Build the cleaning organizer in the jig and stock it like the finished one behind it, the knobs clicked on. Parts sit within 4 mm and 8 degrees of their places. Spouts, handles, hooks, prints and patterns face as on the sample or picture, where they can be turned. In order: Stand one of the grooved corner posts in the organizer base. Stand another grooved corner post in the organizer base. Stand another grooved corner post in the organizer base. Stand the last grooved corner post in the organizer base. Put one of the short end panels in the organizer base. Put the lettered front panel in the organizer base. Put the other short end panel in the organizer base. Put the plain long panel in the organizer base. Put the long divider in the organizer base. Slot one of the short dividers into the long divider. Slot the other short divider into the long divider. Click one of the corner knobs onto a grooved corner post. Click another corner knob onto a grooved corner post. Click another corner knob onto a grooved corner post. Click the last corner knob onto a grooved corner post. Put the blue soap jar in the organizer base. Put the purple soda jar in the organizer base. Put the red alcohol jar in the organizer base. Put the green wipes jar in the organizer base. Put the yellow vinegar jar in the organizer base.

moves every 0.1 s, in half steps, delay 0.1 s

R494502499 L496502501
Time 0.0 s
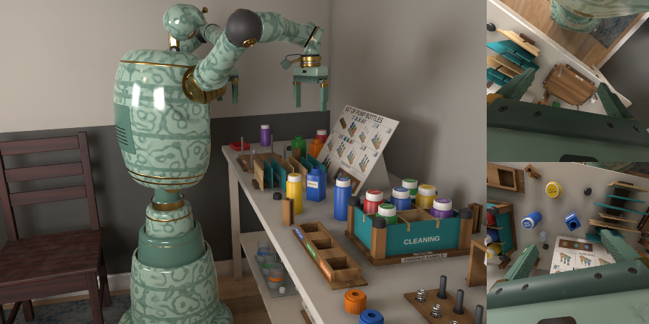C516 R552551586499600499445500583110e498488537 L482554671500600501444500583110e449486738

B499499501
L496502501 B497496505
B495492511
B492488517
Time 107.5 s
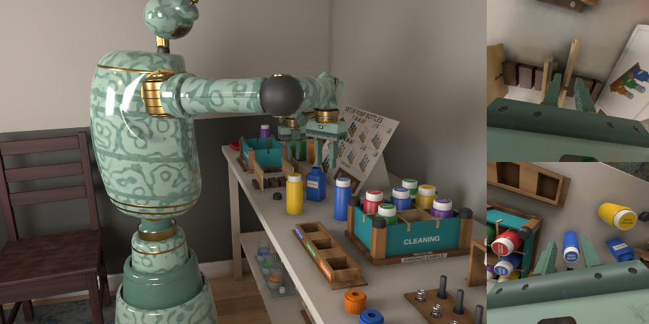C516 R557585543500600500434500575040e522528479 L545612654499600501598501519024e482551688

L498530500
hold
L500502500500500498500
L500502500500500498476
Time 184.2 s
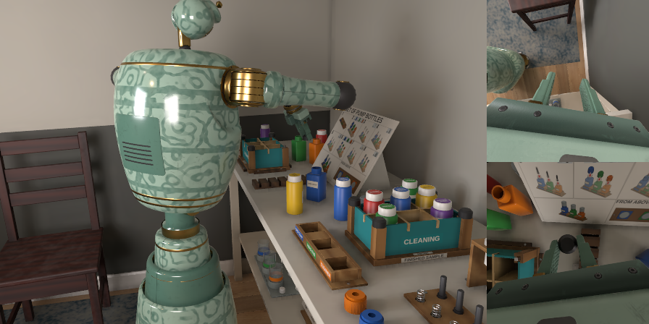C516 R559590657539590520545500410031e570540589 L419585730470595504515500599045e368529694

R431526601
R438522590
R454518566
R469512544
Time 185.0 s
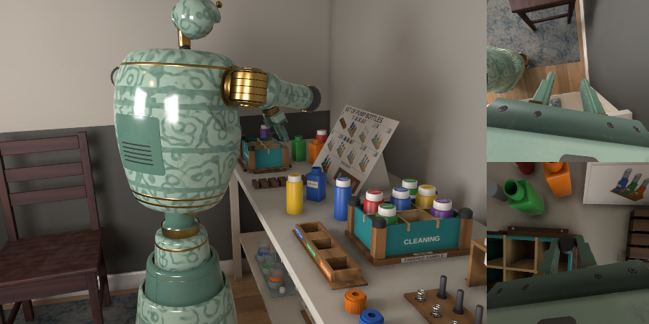C516 R539598688539590520545501410031e549545614 L419585730470595504515500599045e368529694

hold
R496500499
R496508499
R498520500
R498528498498500500500
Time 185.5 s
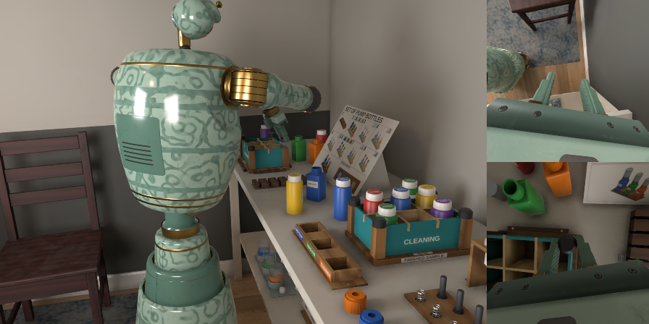C516 R539598688538590521545501410031e549545614 L419585730470595504515500599045e368529694

R496528497
R496518499
hold
R496502499
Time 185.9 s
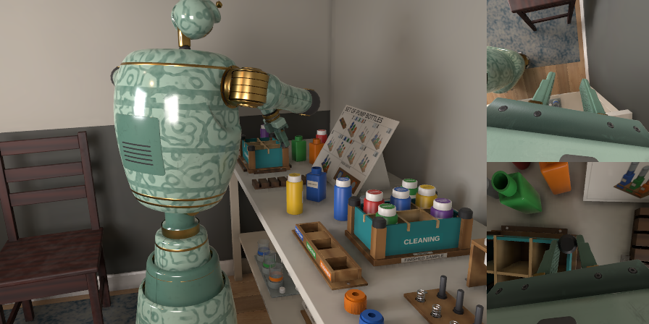C516 R540603688538590520545501410031e548548614 L419585730470595504515500599045e368529694

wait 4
R494500497
hold
R496500497
hold
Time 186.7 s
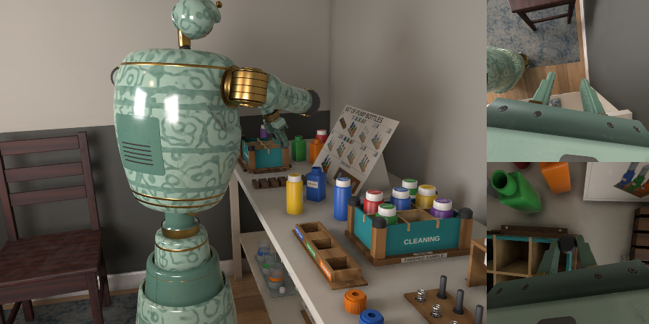C516 R539603688538590520545501411031e548548614 L419585730470595504515500599045e368529694

hold
R496508499
R498516500500500498500
R498520498
R496524497
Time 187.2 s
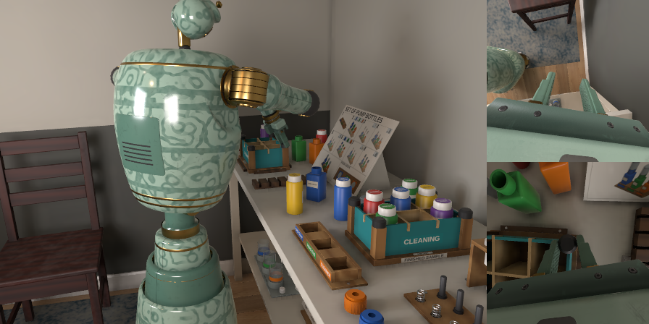C516 R539604688539590521545501411031e548549614 L419585730470595504515500599045e368529694

R496526497
hold
hold
R498518498
R498510498
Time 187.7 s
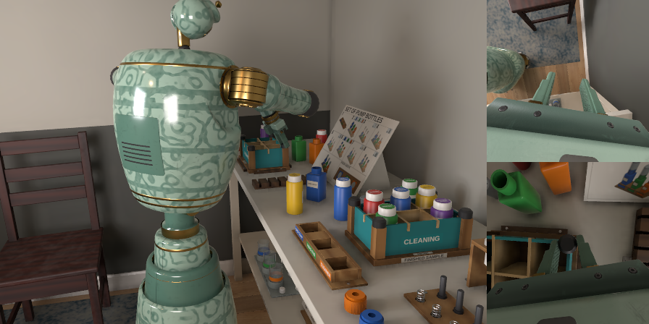C516 R539604688540589521545501411031e548549614 L419585730470595504515500599045e368529694

R498502498
R498498498
R498496498
hold
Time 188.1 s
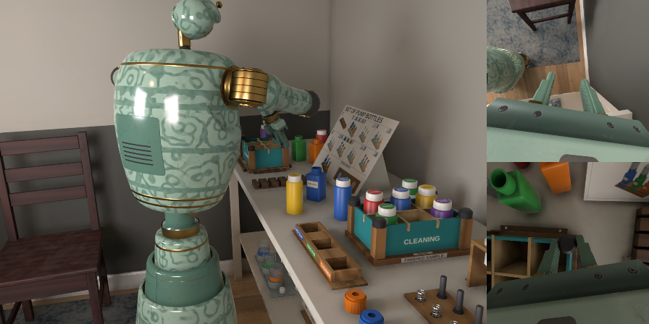C516 R539604688539590520545501411031e548549614 L419585730470595504515500599045e368529694

hold
R498496498500500500513
hold
hold
hold
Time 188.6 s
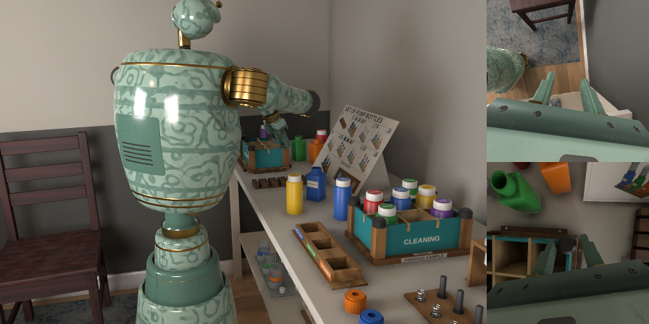C516 R540604688539590521545501411044e549549613 L419585730470595504515500599045e368529694

R494490499 L502498498500500498500
R494472499 L513484494499500494500
R496462499 L532462487498500488500
R496462499 L552442479496500483500
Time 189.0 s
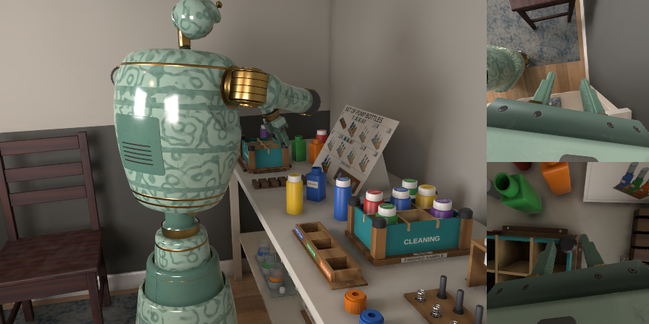C516 R540601688539590521545501411044e549547614 L421583730471596504515500599045e368529694

R498472498 L564424475497500479500
R496488497 L570416474496500475500
L569420474496500475500
L560428476497500479500
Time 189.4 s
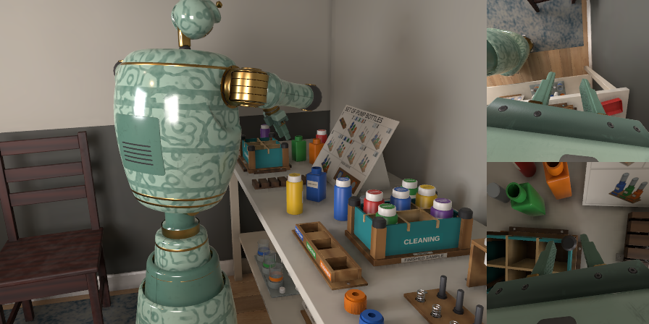C516 R540595688539590520545501411044e550544614 L432570726483599503515500599045e371522695

L547444483496500483500
L532462488498500488500
L517480492
L505494497498500498500
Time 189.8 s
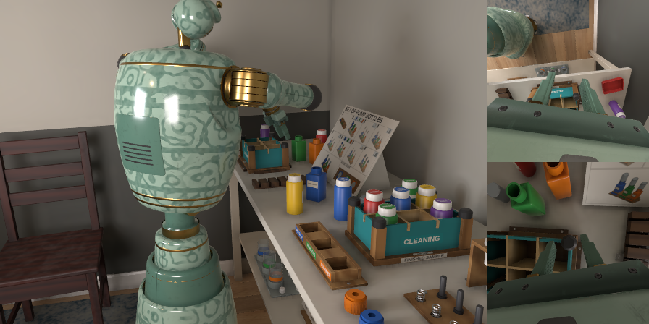C516 R540595688539590520545501411044e549544614 L445555722497600501515500599045e376517696

hold
hold
hold
hold
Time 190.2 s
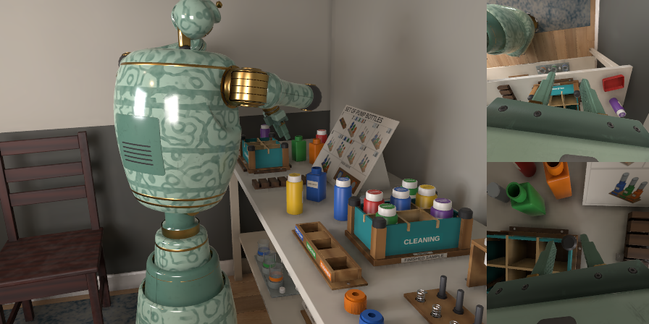C516 R540595688539590520545501411044e550544614 L447553721499600500515500599045e376516696

hold
L494504501
L494506501
L494504501
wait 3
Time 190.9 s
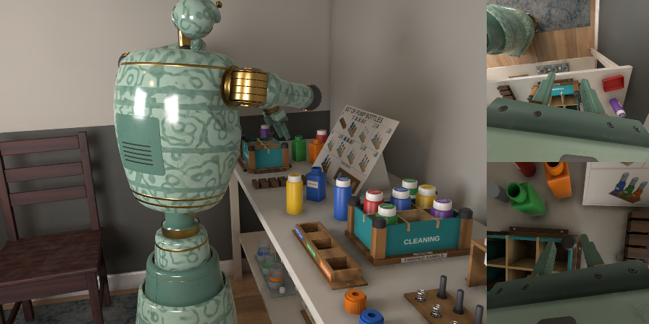C516 R540595688539590520545501411044e550544614 L446554721499600500515500599045e376516696

B501502498
B504506493
B507511487
B510515482
B512520477
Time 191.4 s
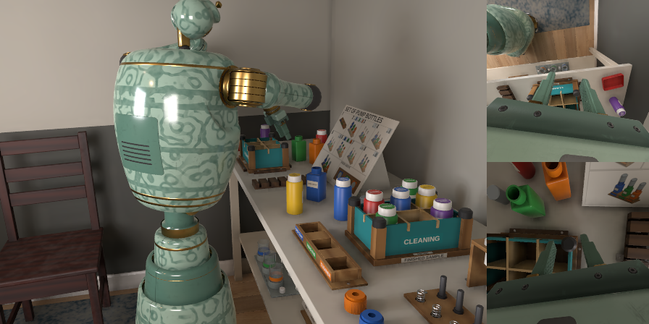C516 R541595688539590520543501410044e549544614 L448554724499600500517500599045e377516700

B515524472
B517527468
B520530464
B521532461
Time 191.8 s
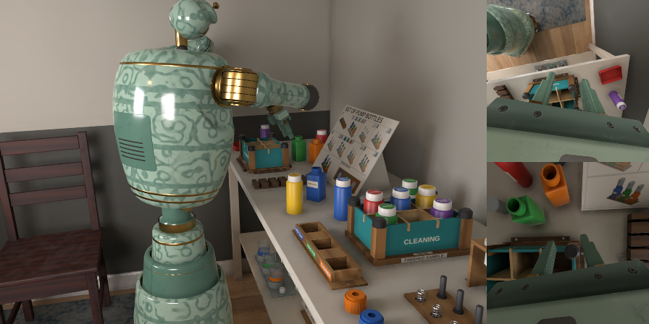C516 R545595690541590517536501407044e547544616 L455554733499600500525500597045e383516715

B523535458
B524536457
B524537456
B524537455
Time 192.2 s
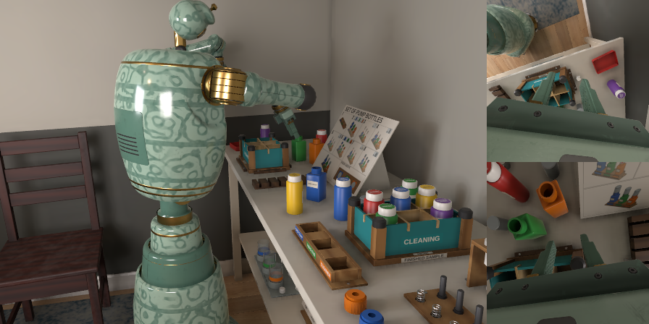C516 R551595693542590512526501403044e545544619 L466554745499600500535500594045e394516737

B524537456
B524536457
B523535458
B522532461
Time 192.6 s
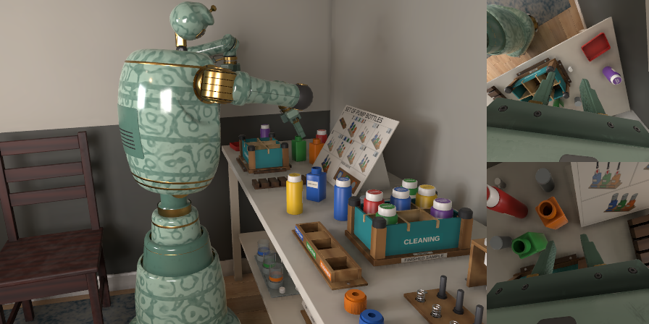C516 R558595695543590507513501401044e543544622 L481554757499600501547500588045e409516759

B520530465
B517527468
B515524472
B512519477
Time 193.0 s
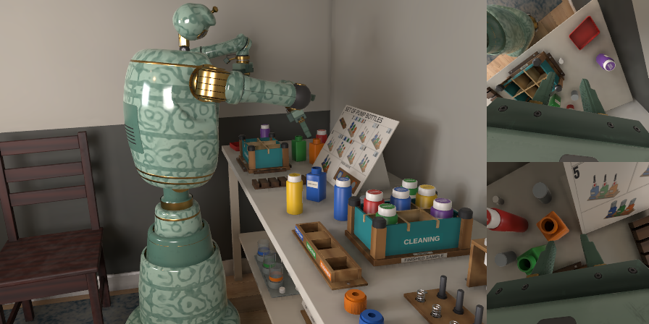C516 R566595696544590501500501400044e542544626 L498554768499600501557500582045e423516776

B509515482
B506511487
B503506494
hold
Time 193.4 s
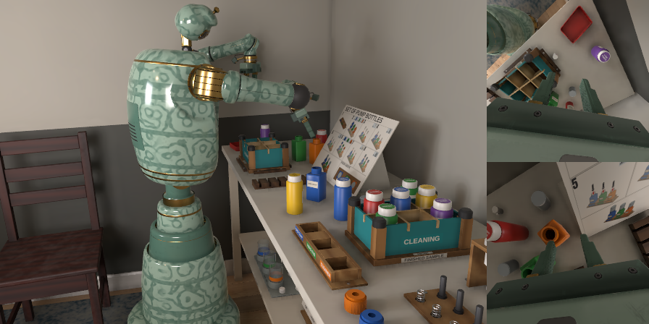C516 R570596696544590498495501400044e542544626 L506554772499600500562500578045e432516784

hold
hold
hold
hold
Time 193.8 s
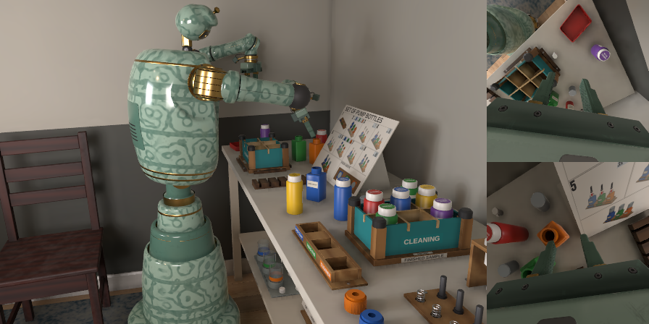C516 R570595696544590499494501400044e542544626 L506554771499600501562500578045e432516785

hold
hold
hold
R496486487500504500500 L496502501
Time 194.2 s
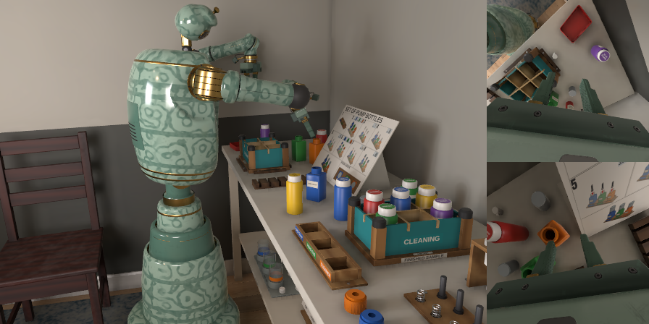C516 R569595696544590498494501400044e542544626 L506554772499600501562500578045e432516785

R496474469500510502500
R496480431501524506500 L496502499
R495494396503536510500
R494502374503544510500
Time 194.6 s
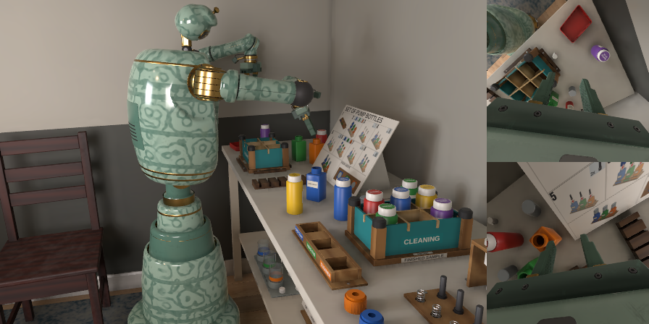C516 R570592686541591494482501402044e544541621 L506554772499600501562500578045e432516785

R495504366502546512520
R494504364502548512500
R493504366504548513500
R493504366504548511500
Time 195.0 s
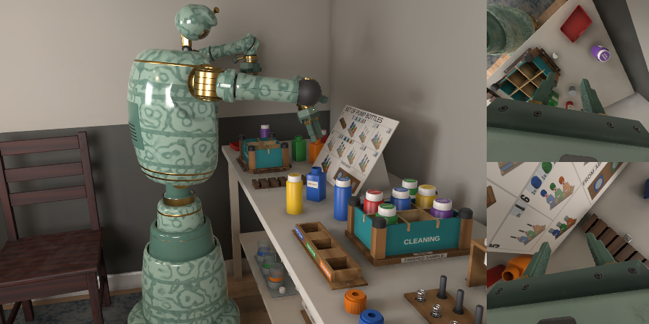C516 R570593658530594485451501413064e547537598 L506554772499600501562500578045e432516785

R493502366506548511500
R493502366506548511500
R493502368507548509500
R495502368509548507500
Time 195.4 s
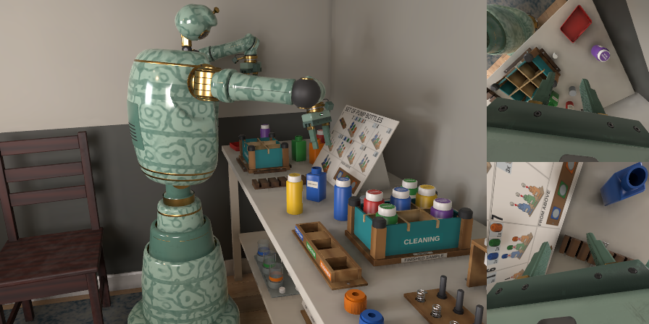C516 R570593629516597482425501434064e542535573 L506554771499600501562500578045e432516785

R495502368509548507500
R495504368509546507500
R495502370509546505500
R495502370510546503500
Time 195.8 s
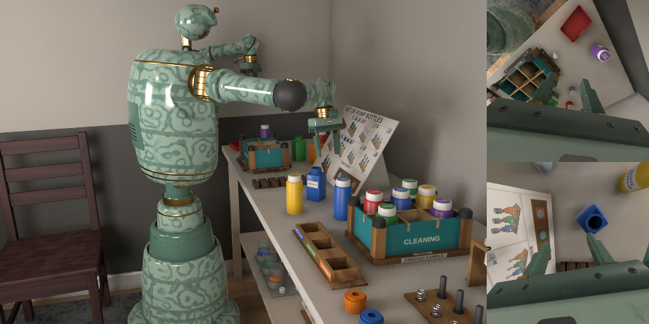C516 R570594601506599486407500464064e529533550 L506554771499600501562500578045e432516785

R497502370512546502500
R497502370512548502500
R498502374510546499500
R498502387510542499500
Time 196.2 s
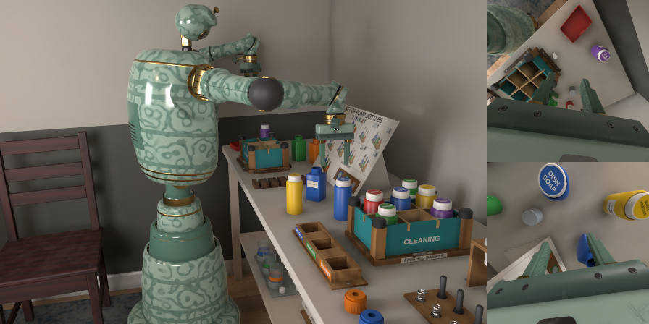C516 R570595574500600494400500498064e512530535 L506554771499600501562500578045e432516785

R498500405508534499500
R496500431506526499500
R496500455502516498500
R497500479500508500500
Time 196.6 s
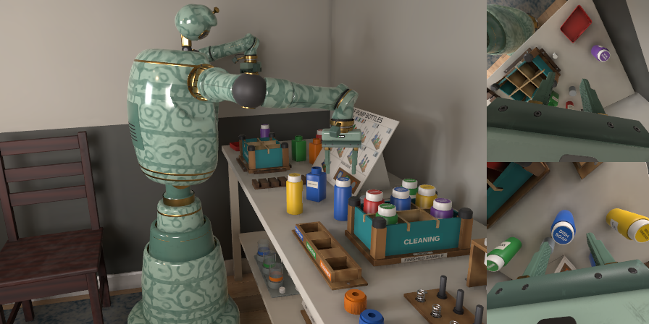C516 R571595555500600500402500521064e501527529 L506554771499600501562500578045e432516785

hold
R495500503
hold
R495500503500498500500
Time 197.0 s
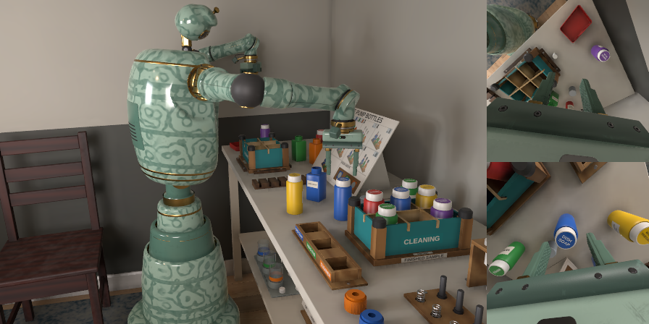C516 R571595553500600500403500523064e500527529 L506554772499600501562500578045e432516785

R499500504500482500500
R501504504500464500500
R503518507500454500500
R501532506500456498500
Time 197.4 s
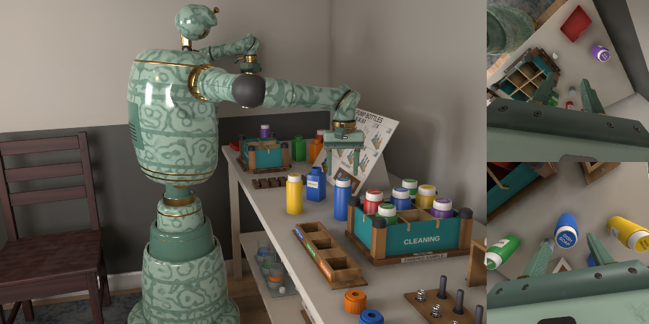C516 R572596554500600500400500506064e501527529 L506554772499600501562500578045e432516785

R499536504500472498500
R498532502
R496520501500498500500
R496506501500500500473
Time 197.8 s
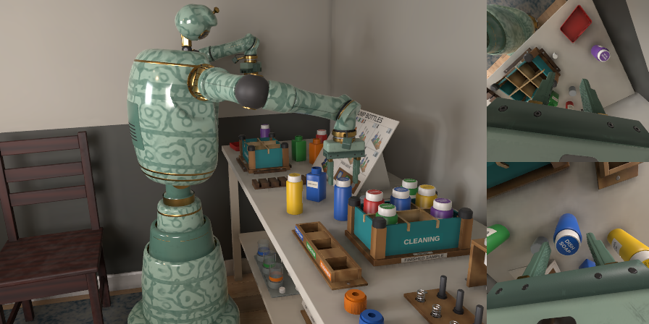C516 R572603554500600500401500489064e503528530 L506554771499600501562500578045e432516785

hold
hold
R496500501500500500493
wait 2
R495476503500500498504
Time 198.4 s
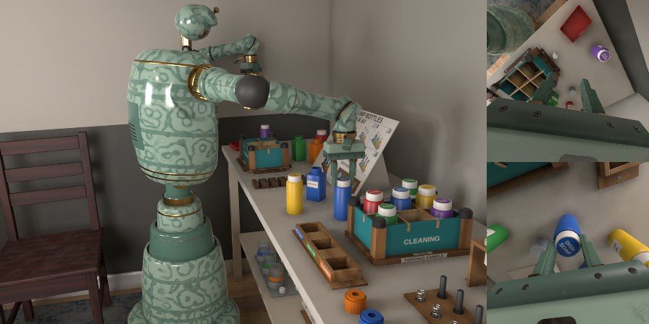C516 R572604554500600501401500488041e503528530 L506554772499600501562500578045e432516785

R495446503
R495410503500500500500
R495384509500498500500
R490376529500488500500
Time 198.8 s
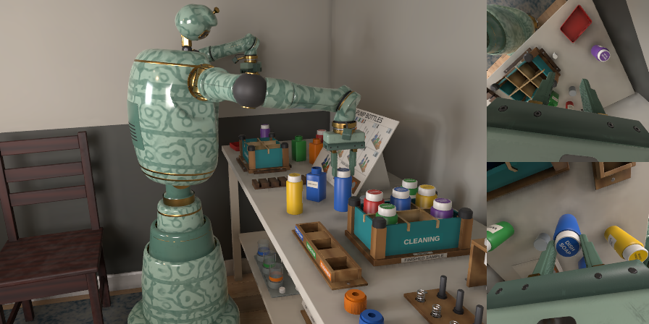C516 R572593554500600500401500488041e501527529 L506554771499600501562500578045e432516785

R482386556500472500500
R472420593500454500500
R464456620502442500500
R460482636502434502500
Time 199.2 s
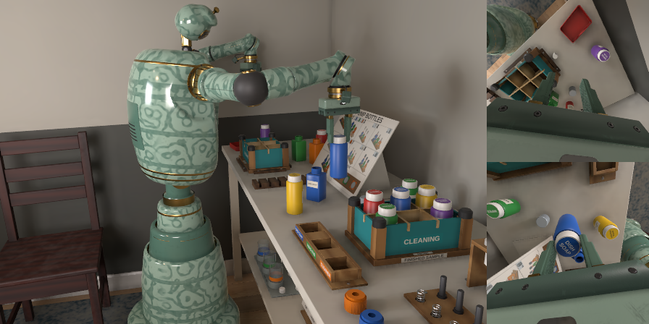C516 R570572561501600500403501475041e503526530 L506554771499600501562500578045e432516785

R458494639500432502500
R457498641500430500500e576512547
R458498639502432500500e579508556
R458498639502432500500e581506566
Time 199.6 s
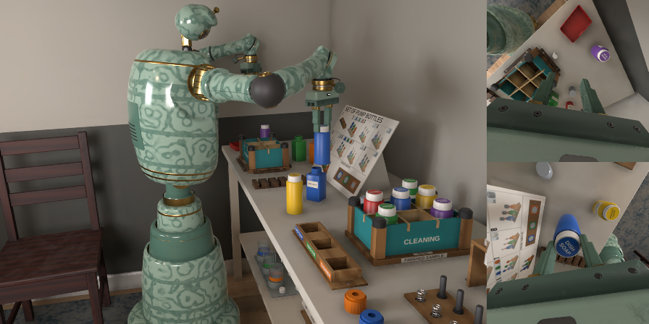C516 R561569592500600499430500429041e514528537 L506554772499600501562500578045e432516785

R458498639500432500500
R457498641500430500500
R455498641502430502500
R453498641502432502500
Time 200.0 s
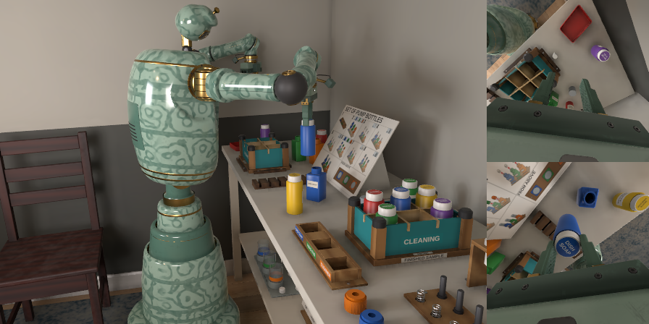C516 R553569620501600499472499404041e532528553 L506554772499600501562500578045e432516785

R456498639502432500500
R456500639502430500500
R456500639502432500500
R454500639502432500500
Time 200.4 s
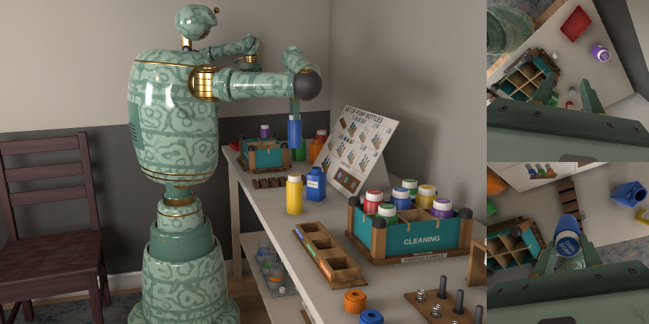C516 R544569648500600499522499402041e545529580 L506554772499600501562500578045e432516785

R454500639502432500500
R456500639502432500500e497536629
R456500639502432500500e484540627
R456500635502432500500e473534619
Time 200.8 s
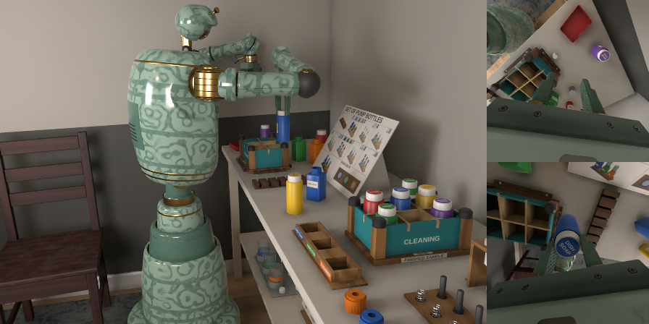C516 R536568676500600500566500425041e547531610 L506554771499600501562500578045e432516785

R456500633502432498500e464522612
R458502621502438498500
R465506602502448500500
R476518569502466500500
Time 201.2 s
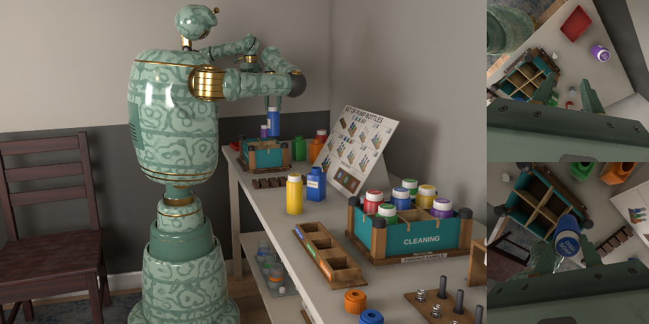C516 R527568703501600500593499463041e538534637 L506554772499600501562500578045e432516785

R487526536502482500500
R492520513e501522494
R495508505500498500500
hold
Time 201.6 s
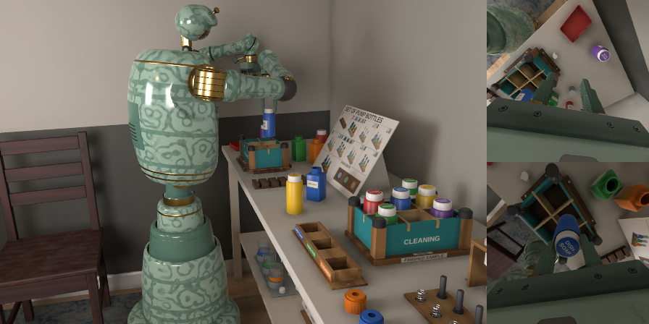C516 R524572713500600501598500479041e532539646 L506554771499600501562500578045e432516785

hold
R498518502
R500538502498498498500
R500556502
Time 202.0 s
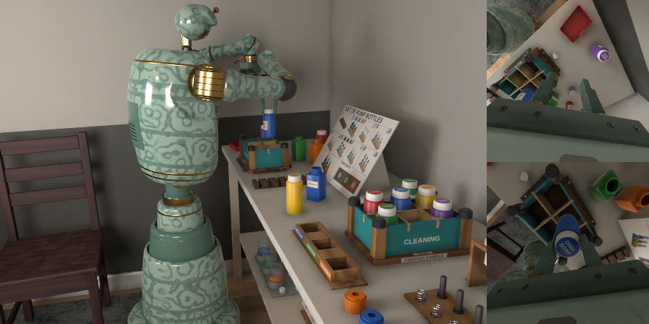C516 R524572713500600501598500479041e532539646 L506554772499600501562500578045e432516785

R498568502
R496576501
R496574499
R496562499
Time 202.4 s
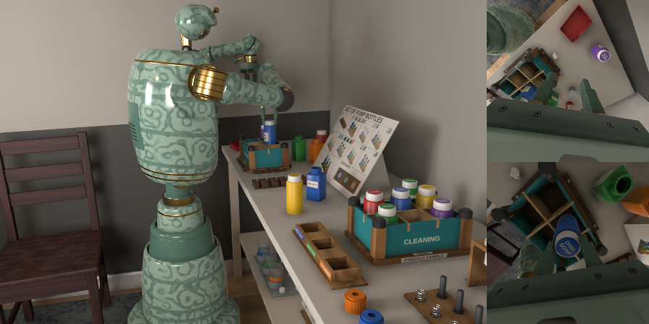C516 R525587713501600500598499480041e530550645 L506554772499600501562500578045e432516785

R496548499
R496532501
R496520501
R498510502
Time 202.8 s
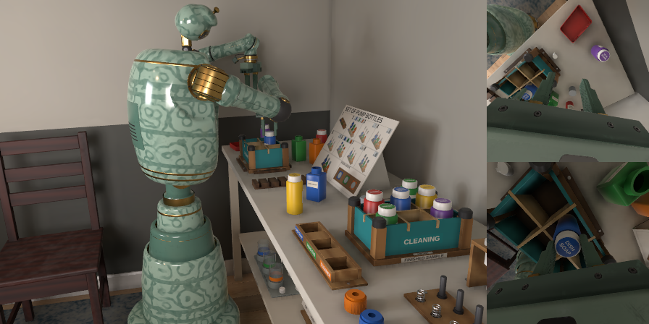C516 R525598713501600500598499480041e527558644 L506554772499600501562500578045e432516785

hold
hold
hold
R496504499500500500511
hold
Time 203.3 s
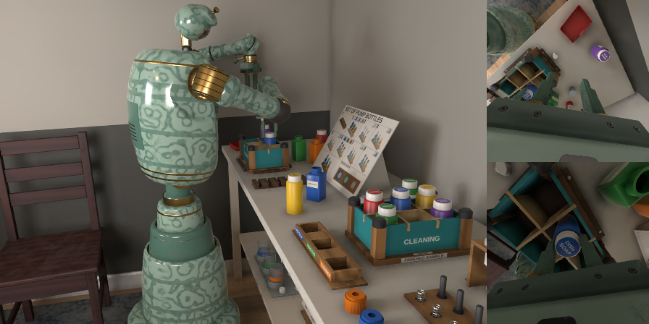C516 R525599713501600500598499480041e527559644 L506554771499600501562500578045e432516785

hold
hold
R496492501 L499510508500498500520
R496470501e511488492 L504524517500494500500
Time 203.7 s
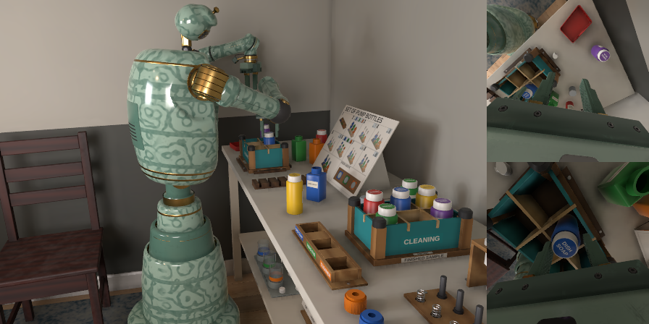C516 R525599713501600501598500480052e527559644 L506554771499600501562500578045e432516785

R506446489e527472482 L512548532500490500500
R523428465 L521572548500486498500
R543438438 L530588557500482498500
R561466412 L534596561500478498500
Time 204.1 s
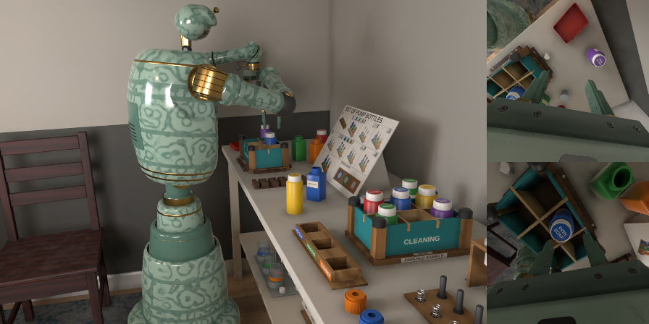C516 R528587708501600501598499480052e531553642 L509565779499600501555500583065e434521785

R572492395 L531600565500478500500
R575502390e536520380 L531602567500478498500
R570502395e523522386 L529596563502480498500
R564502404e513518397 L526586556502482498500
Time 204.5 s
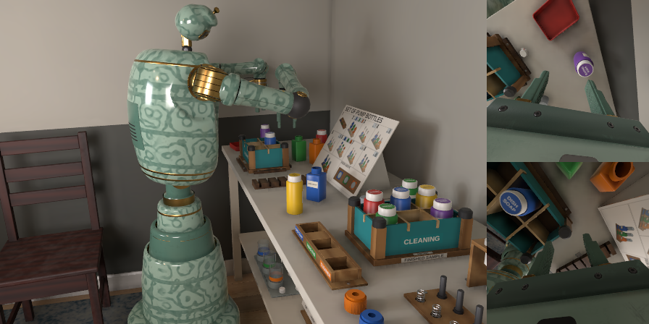C516 R542585690501600501598499480052e541551622 L516583791498600500543501590065e441531783

R552500423e506510416 L520566543500486498500
R534500444e505500436 L512548530500490498500
R519500468500500500500e504498458 L506528517502494498500
L501514508
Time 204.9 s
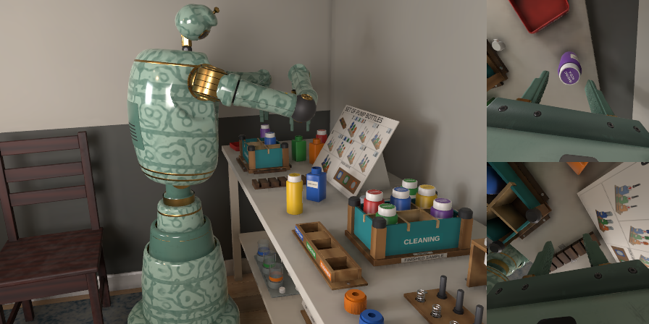C516 R554585672501600501598500480052e544551606 L521598801498600500533501594065e449538779

hold
R496498501
hold
hold
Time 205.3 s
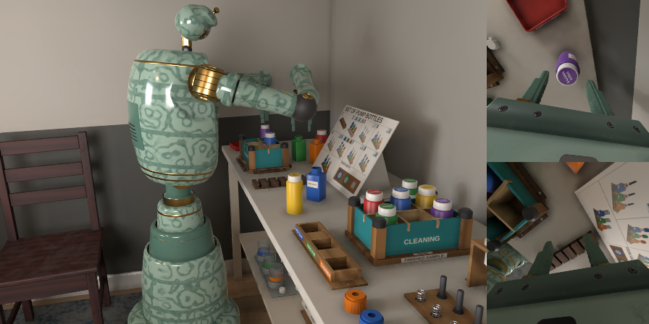C516 R555585671501600501598500480052e545550604 L521599802499600501532500595065e450538779

hold
L494500499
hold
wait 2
L496520497
